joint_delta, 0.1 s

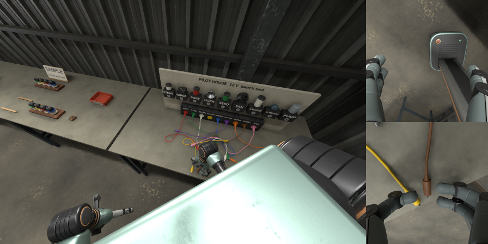R joints -24 1 114 9 -93 162, 268 -213 28, -5 13 -99, -95 -32 1, 26, tips 0 -22 130, 12 21 130, -12 21 130. L joints -33 7 139 7 -105 91, 231 248 132, 0 -1 -100, -9 -100 1, 126, tips 0 75 145, 12 -74 147, -12 -74 147. Torso joints 906. Base. Head -26 53. Camera 117 -32 799, 54 -26 -80, -44 -90 0

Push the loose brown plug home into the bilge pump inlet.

R504503458502538495499t500499500i500501500m500500500 L500501500501500501500 B500500500
